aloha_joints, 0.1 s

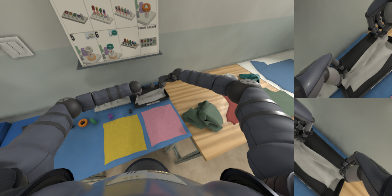R joints 78 27 -102 64 82 -32 14, 684 -116 85, -2 5 -100, 87 49 1, 0, tips 16 46 122, 20 58 126, 4 54 126, -12 49 121, -28 50 109. L joints 61 22 -81 85 28 -72 79, 614 59 74, 1 -5 -100, -99 -16 0, 0, tips 12 -44 121, 22 -51 126, 3 -56 126, -13 -47 122, -28 -49 109. Torso joints 754. Base. Head 0 52. Camera 125 0 659, 62 0 -79, 0 -100 0
[1.062, 0.385, -1.420, 1.480, 0.482, -1.257, 1.387, 0.00, 0.012, -0.044, 0.121, 0.022, -0.051, 0.126, 0.003, -0.056, 0.126, -0.013, -0.047, 0.122, -0.028, -0.049, 0.109, 1.359, 0.468, -1.780, 1.117, 1.426, -0.564, 0.247, 0.00, 0.016, 0.046, 0.122, 0.020, 0.058, 0.126, 0.004, 0.054, 0.126, -0.012, 0.049, 0.121, -0.028, 0.050, 0.109, 0.754, 0.000, 0.000, 0.000, 0.000, 0.907]

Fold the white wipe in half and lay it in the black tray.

[1.059, 0.368, -1.417, 1.427, 0.490, -1.234, 1.372, 0.00, 0.018, -0.066, 0.111, 0.020, -0.033, 0.118, 0.005, -0.046, 0.121, -0.012, -0.047, 0.122, -0.028, -0.049, 0.109, 1.334, 0.438, -1.770, 1.060, 1.430, -0.539, 0.215, 0.00, 0.019, 0.068, 0.110, 0.020, 0.039, 0.119, 0.005, 0.045, 0.121, -0.012, 0.049, 0.121, -0.028, 0.050, 0.109, 0.754, 0.000, 0.000, 0.000, 0.001, 0.907]
